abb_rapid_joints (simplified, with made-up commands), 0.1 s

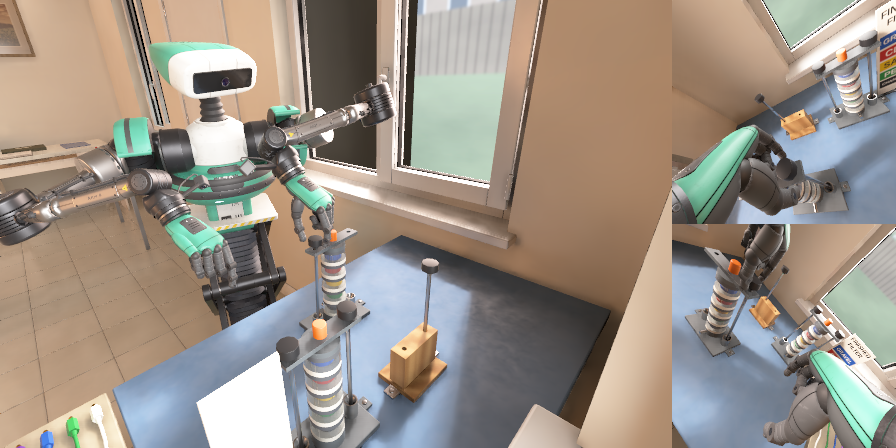R joints 75 53 -65 125 64 -70 29, 453 -74 214, 1 0 -100, 76 64 1, 49, tips 15 3 124, 15 90 125, 6 44 75, -10 40 66, -22 39 59. L joints 123 42 -108 123 73 -94 115, 458 138 254, -1 -2 -100, -80 -61 2, 26, tips 15 -18 124, 15 -75 125, 6 -44 74, -9 -40 66, -21 -39 59. Torso joints 246. Base. Camera 1095 -56 583, -85 33 -41, 38 92 -5
T_ROB_R: MoveAbsJ [74.7,52.9,-65.4,124.6,64.4,-69.8,28.8], v10, fine, tool0;
T_ROB_R: g_MoveTo 48.7;
T_ROB_R: Set_thumb [14.6,3.3,124.0];
T_ROB_R: Set_index [15.1,90.1,125.4];
T_ROB_R: Set_middle [5.7,43.9,74.6];
T_ROB_R: Set_ring [-9.7,40.2,65.6];
T_ROB_R: Set_little [-21.5,38.8,59.3];
T_ROB_L: MoveAbsJ [123.4,42.5,-108.3,122.6,73.4,-94.4,114.6], v10, fine, tool0;
T_ROB_L: g_MoveTo 26.1;
T_ROB_L: Set_thumb [15.2,-18.2,124.2];
T_ROB_L: Set_index [14.8,-75.2,125.4];
T_ROB_L: Set_middle [6.5,-43.5,73.9];
T_ROB_L: Set_ring [-9.5,-39.7,65.7];
T_ROB_L: Set_little [-21.0,-39.1,59.4];
Set_torso [246.1];
Set_base [0.0,0.0,0.0];

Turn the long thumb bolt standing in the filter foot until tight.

T_ROB_R: Set_thumb [14.7,3.4,124.0];
T_ROB_R: Set_index [15.2,90.3,125.4];
T_ROB_R: Set_middle [5.7,44.0,74.7];
T_ROB_R: Set_ring [-9.7,40.2,64.9];
T_ROB_R: Set_little [-21.4,38.9,59.3];
T_ROB_L: MoveAbsJ [123.3,47.5,-108.3,125.9,69.4,-88.4,104.4], v200, fine, tool0;
T_ROB_L: g_MoveTo 26.0;
T_ROB_L: Set_thumb [15.2,-18.4,124.2];
T_ROB_L: Set_index [14.7,-75.0,125.4];
T_ROB_L: Set_middle [6.5,-43.5,73.3];
T_ROB_L: Set_ring [-9.5,-39.8,64.9];
T_ROB_L: Set_little [-20.7,-39.1,59.5];
Set_base [0.1,0.0,0.0];
